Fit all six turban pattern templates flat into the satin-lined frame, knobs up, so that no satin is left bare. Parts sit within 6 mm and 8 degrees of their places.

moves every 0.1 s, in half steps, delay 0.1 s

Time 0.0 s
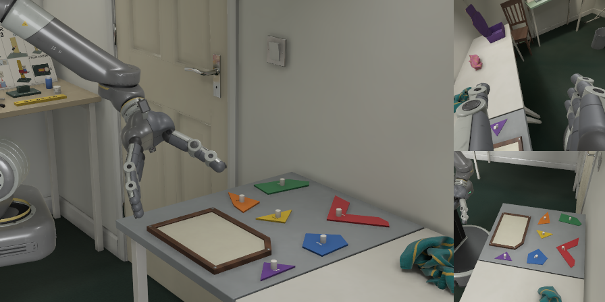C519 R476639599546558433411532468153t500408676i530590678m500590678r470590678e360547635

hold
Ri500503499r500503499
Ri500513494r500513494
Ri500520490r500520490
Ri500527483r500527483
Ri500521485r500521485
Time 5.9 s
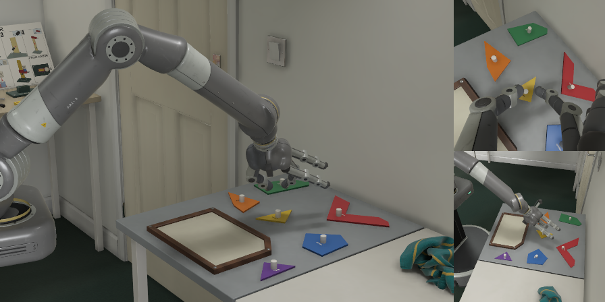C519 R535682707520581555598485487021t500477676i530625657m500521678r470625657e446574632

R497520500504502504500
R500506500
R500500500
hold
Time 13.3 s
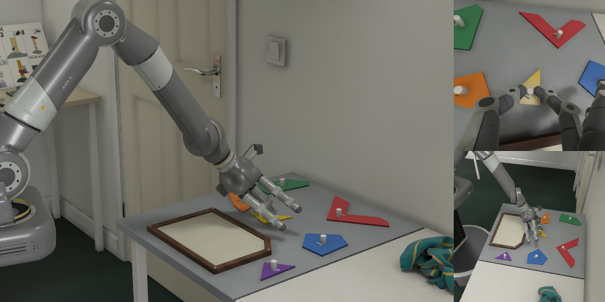C519 R528700708557579520547489412013t500483676i530625657m500519678r470624657e432569665

Rt500507497i500497503m500485494r500498502
R500502500t500514494i500493506m500472488r500493506
R500484500t500520490i500493506m500465482
R497464500i500492506r500492506
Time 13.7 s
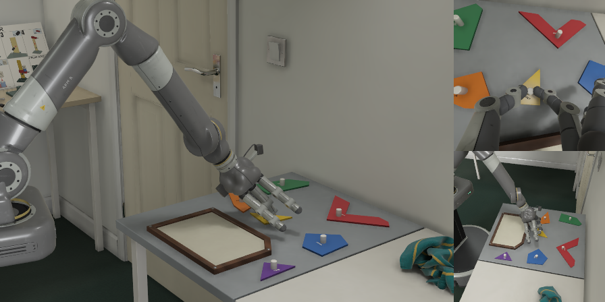C519 R528700707557580520546489412009t500485675i530620661m500516678r470620661e432569665

R496456498500504500500t500516493i500492506m500474488r500492506
R493460496500510500500t500510496i500492506m500482493r500492506
R493464496500512500500i500492505r500492505
R490466493499514499500t500512495i500492505m500478491r500492505e440502559
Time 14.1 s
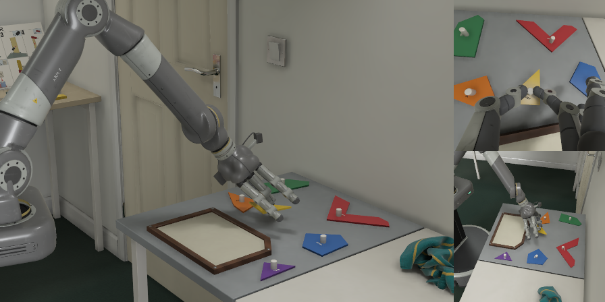C519 R527691707558579518543489410009t500485675i530611668m500517678r470611668e422566673

R485474487497518500500t500515493i500492505m500474488r500493504e437508561
R479480487497522500500t500517492i500492504m500471486r500493504e437514564
R475484482499526499500t500519491m500468484r500494503
R470490476500532500500t500520490i500496502m500466482r500495502
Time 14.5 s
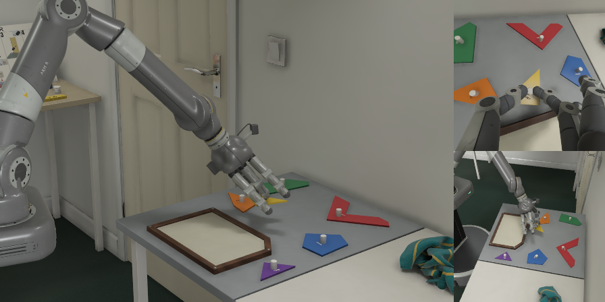C519 R524685704560580509529489405009t500485675i530600674m500516678r470602673e408567685

R463498472499536501500i500495502r500496502
R461500470497536500500r500496502
R460500469499536499500
R463504469499536499500
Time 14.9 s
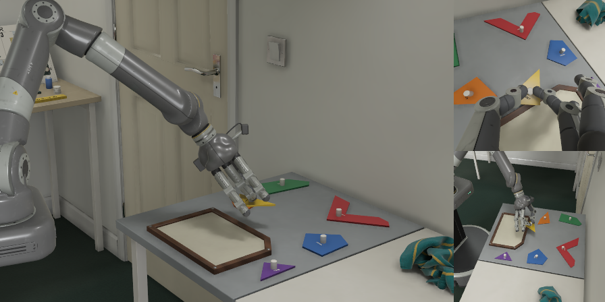C519 R516684697560580494504489401008t500485675i530595676m500516678r470596676e392576701

R464508470497532500500
R462518467497522500500
R466526469499512501500
R478528479500506500500t500517492i500499500m500471486r500498500
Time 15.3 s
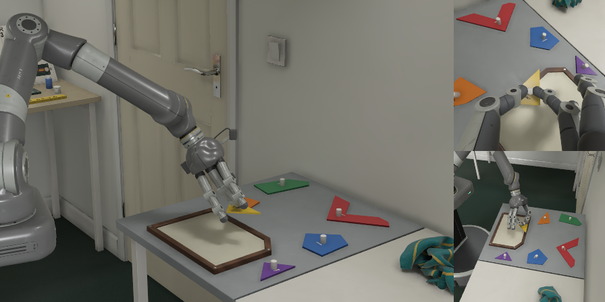C519 R507686691558579482484489402008t500485675i530595676m500516678r470595676e380587712

R492526491t500512495i500497501m500479491r500497501
R497516497t500508497i500498501m500484494
R499504499499500501500
Ri500501500r500501500
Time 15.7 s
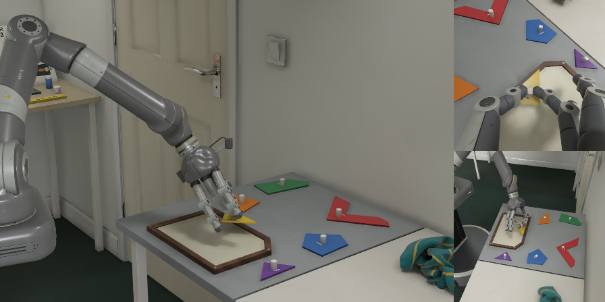C519 R505690689558579481482489402009t500484675i530592677m500516678r470593677e379588712

R500500500
R499504499
R496516496501502499500
R493524496501504499500
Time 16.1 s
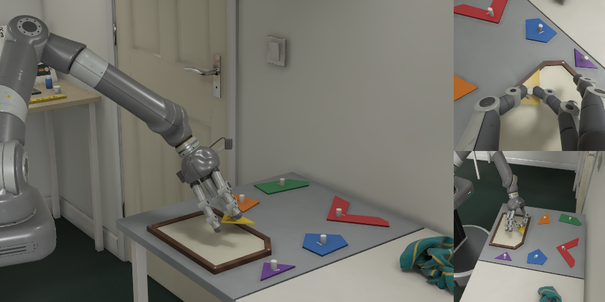C519 R505691688558579480482489402009t500484675i530594677m500516678r470594677e379588713

R496526498
R497522500
R499516499501500499500
R500510500
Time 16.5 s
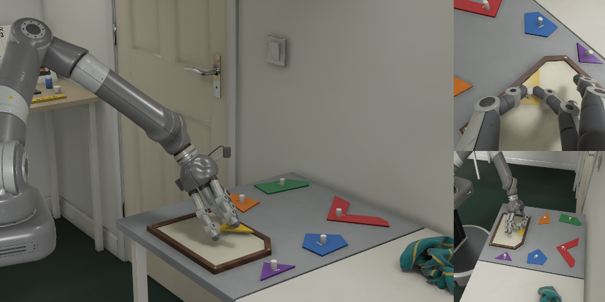C519 R504696688558579480480489403009t500484675i530594677m500516678r470594677e381590714

R503506500
R504504502
R501504501
hold
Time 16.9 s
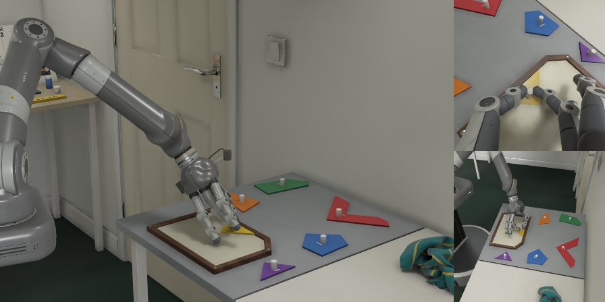C519 R505698688558579480480490402009t500484675i530594677m500516678r470594677e382590714

hold
Rt500506498m500489496
R499500499t500501499m500497499
R499498499t500499500m500501500
hold
R500496500t500499500m500501500
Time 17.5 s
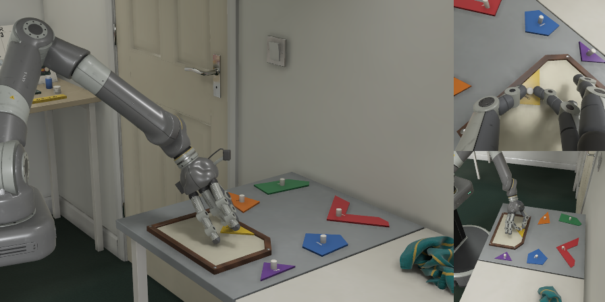C519 R504698688558579480480490402013t500482676i530594677m500518678r470594677e382590714

R500494500t500497500m500502500
R500494500t500489500i500510495m500509500r500510495
R501490499i500517491m500508500r500517491
R501478499i500520488r500519489
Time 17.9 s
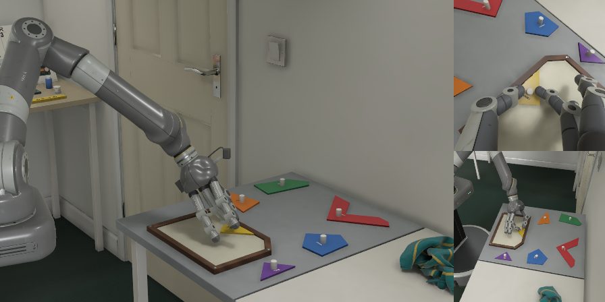C519 R504696688558579480481490402024t500477676i530599674m500523679r470599675e381590714

R504464502t500497500i500516489m500501500r500516489
R527454508i500514490r500512491
R555452518500498500500i500510492r500510492
R581470523499496499500
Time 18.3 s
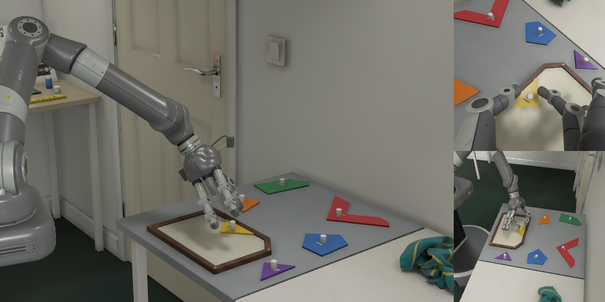C519 R509688689558579480481490402031t500472676i530621660m500526679r470619662e380589713

R595490526499494499500t500504500i500502498m500495499r500504497
R601500529499492499500t500503499i500503497m500494498r500501499
R602500531500490500500t500509497i500501499m500485495r500498502
R602500531501490499500t500502500i500504497m500498500r500501499
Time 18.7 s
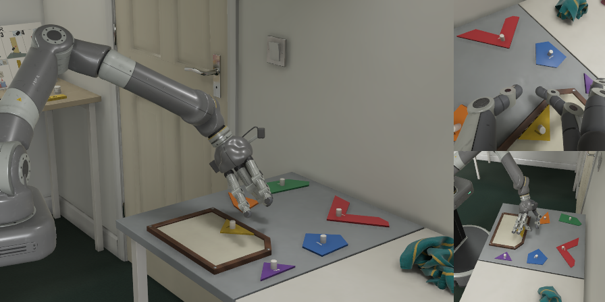C519 R529686696559579482485488402024t500475675i530621661m500521677r470623659e394594715

R602500531500492497500t500507498i500502498m500492497r500499500
R599500531500492497500t500499502i500504496m500505503r500502498
R601500532501492499500m500505502r500505496
R599500528501492499500r500505496
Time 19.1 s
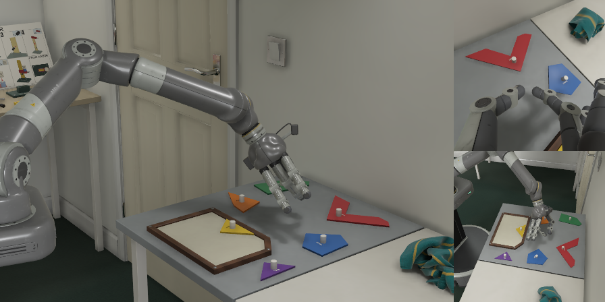C519 R551685703560578485491488401016t500479675i530623658m500517677r470620661e412603714

R595502526500492497500r500503497
R581506526502492496500
R564510522503494497500r500501498
R543514514r500504496
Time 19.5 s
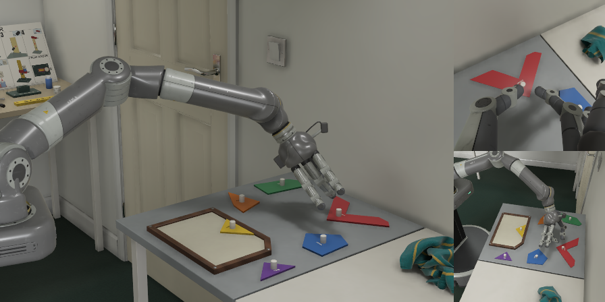C519 R571686709562578487495488401021t500477676i530624657m500521678r470622660e430613709

R527516508
R513510505r500505496
Rr500505496
Rr500502498
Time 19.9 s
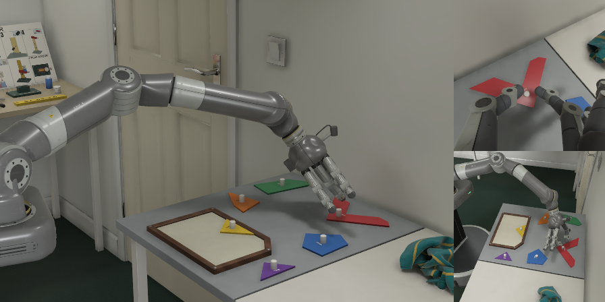C519 R576689710562578488496489401021t500477676i530624657m500521678r470624658e436618706

hold
R500504500r500501499
R499526501
R497546500
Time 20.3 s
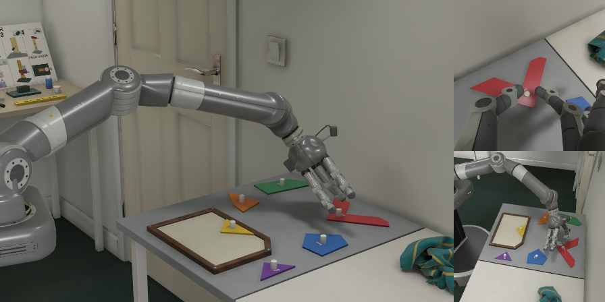C519 R576690710562577489496489401021t500477676i530624657m500521678r470623659e436618706

R500548500
R500536500
R500522500
R500510500t500505499m500496500r500501499
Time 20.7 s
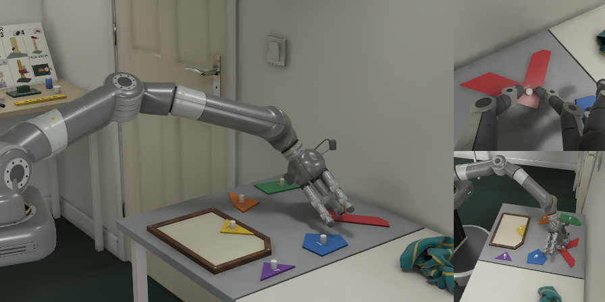C519 R576699710562578489496489401021t500477676i530624657m500521678r470623658e437623707

R500504500t500506499
R499506499t500506500m500496500
Rt500505500m500495500r500502498
Rt500504500m500501500
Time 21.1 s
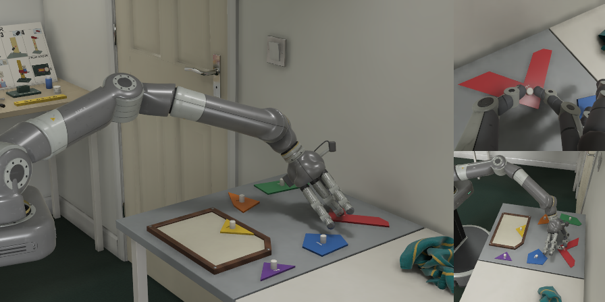C519 R575700711563577489496489401013t500482676i530624657m500518678r470622659e437623707

Rt500504498i500499501m500493497r500502498
Rt500511495i500495505m500480491r500499501
Rt500519491i500493506m500468484r500495504
Rt500520490i500492506m500467483r500492506
R500498500t500520490i500492506r500491506
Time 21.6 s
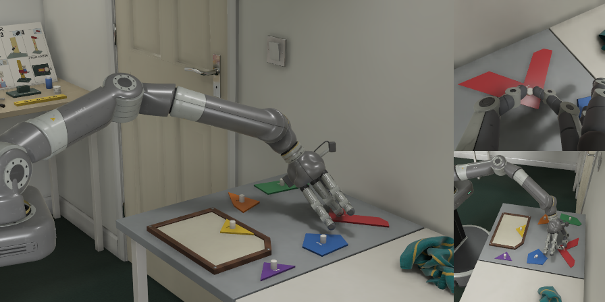C519 R575700710562577489496489401009t500484675i530619662m500516677r470618663e437623707

R500480500i500492506r500492506
R499458499t500518492i500492505m500471486r500492505
R483434494t500514494i500492505m500475489r500492505
R464424487t500512495i500492505m500478491r500493504
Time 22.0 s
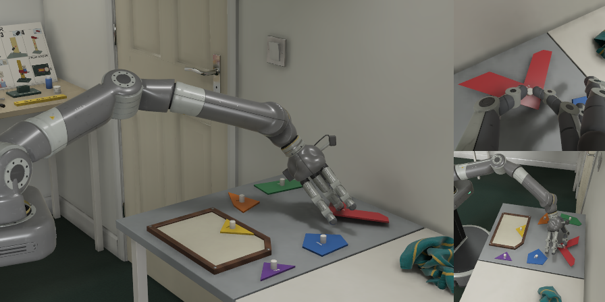C519 R575694710562577489496489401009t500484675i530608669m500516677r470607670e436621707

R437442476500498500500t500515494i500492505m500475489r500493504
R412474467499496501500t500517492i500492504m500472486
R401494464t500519491i500496502m500469484r500496502
R399498462500498500500t500520490i500497501m500468483
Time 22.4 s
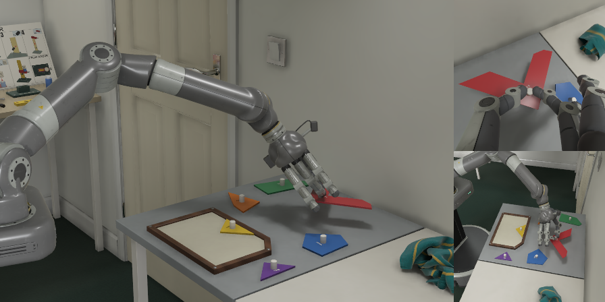C519 R557684703563577490499489401009t500484675i530598675m500516677r470599675e420600709

R399500462500498500500i500497501r500498501
R399500462499498501500i500497501r500498501
R399500462499498501500
R401500461499498501500
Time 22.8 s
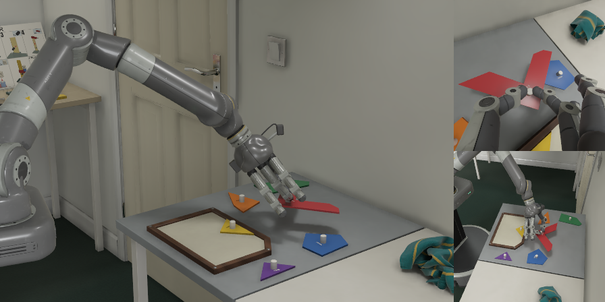C519 R537684696563577492501489401008t500484675i530595676m500516677r470598676e408587706

R401500461499498501500
R401502464500498503500
R399500462500498503500
R402500460500498500500
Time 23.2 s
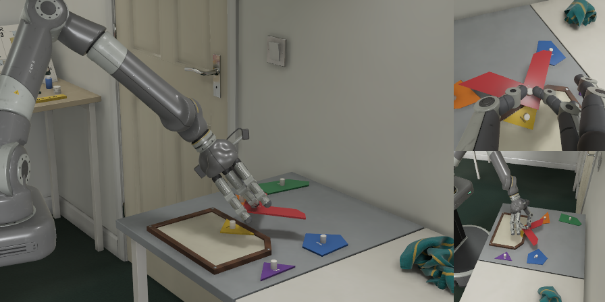C519 R515684688563578493503489401008t500484675i530595676m500516677r470597676e395572696

R405504463500498500500
R411512466
R432526473499500501500
R457540483
